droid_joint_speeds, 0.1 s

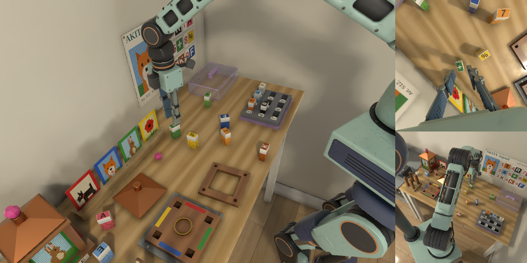R joints -41 53 -8 75 8 52 114, 516 362 102, 0 0 -100, -99 -13 0, 35. Torso joints 406. Base. Camera -118 617 642, 65 -35 -68, -53 -85 -6

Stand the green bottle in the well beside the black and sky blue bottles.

[0.02, 0.14, 0.01, -0.07, 0.01, -0.07, -0.02, 0.74, -0.001, 0.000, 0.000, 0.00]
